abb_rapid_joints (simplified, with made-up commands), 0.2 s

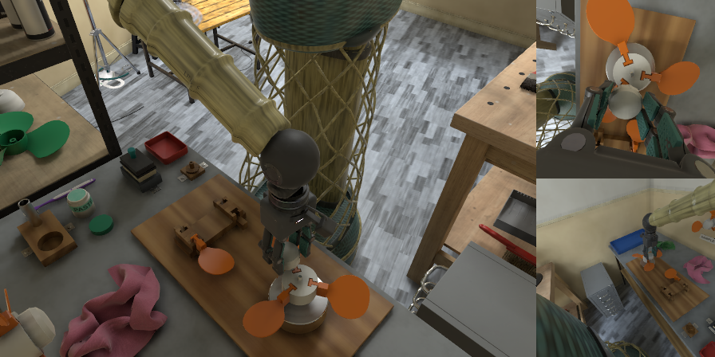R joints 95 -7 61 77 -77 -63 -168, 690 291 159, 0 -1 -100, 93 -38 0, 50. Torso joints 829. Base. Camera 1075 486 775, -61 -37 -70, -50 86 -1
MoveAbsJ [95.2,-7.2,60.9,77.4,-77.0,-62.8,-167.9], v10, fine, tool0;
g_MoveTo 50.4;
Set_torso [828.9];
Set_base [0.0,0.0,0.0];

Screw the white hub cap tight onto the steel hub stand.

MoveAbsJ [94.8,-8.4,61.0,75.4,-76.5,-63.2,-168.7], v50, fine, tool0;
g_MoveTo 40.8;
